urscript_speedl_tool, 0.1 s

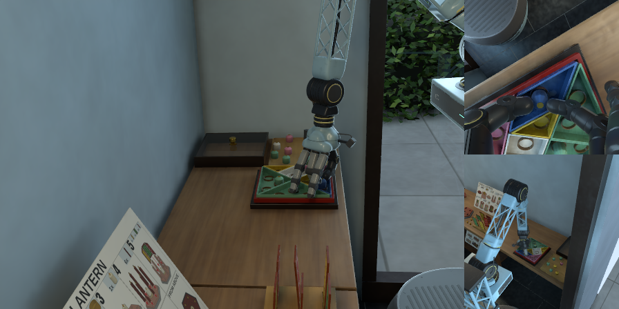R 227 701 1496, -5 100 -6, -65 -8 -76, 18, tips 0 -24 158, 30 105 171, 0 17 161, -30 105 171. Base. Camera 1551, -2 37 93, 100 6 0

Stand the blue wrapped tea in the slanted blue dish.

speedl(in_tool([0.005, -0.003, 0.009, 0.00, 0.00, 0.00]), a=5)
rq_move(250)
set_thumb([0.000, 0.000, 0.000])
set_index([0.000, 0.000, 0.000])
set_middle([0.000, 0.000, 0.000])
set_ring([0.000, 0.000, 0.000])
set_base([0.000, 0.000, 0.00])
